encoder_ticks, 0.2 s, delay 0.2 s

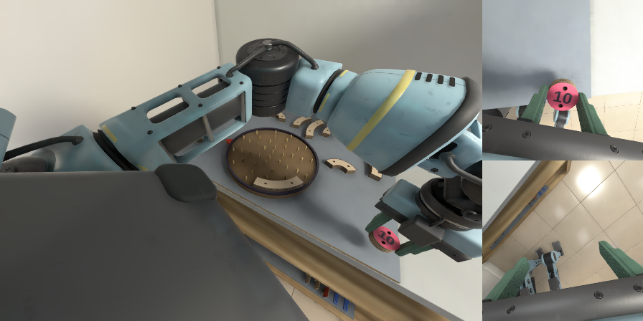R joints 155 73 -92 129 -67 104 -112, 376 -328 181, 0 0 -100, -17 -99 0, 110. L joints 136 8 -97 89 -80 84 81, 499 -32 68, 0 -1 -100, 1 -100 1, 44. Torso joints 267. Base. Head 52 47. Camera 205 63 407, 42 54 -73, 79 -62 0
3808,2884,996,3511,1282,3234,768,110,3596,2135,943,3058,1143,3004,2965,44,267,0,0,2048,2640,2582

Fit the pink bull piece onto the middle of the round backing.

3808,2884,996,3512,1283,3234,769,110,3595,2213,961,3119,1136,3025,2725,42,267,0,0,2048,2639,2582
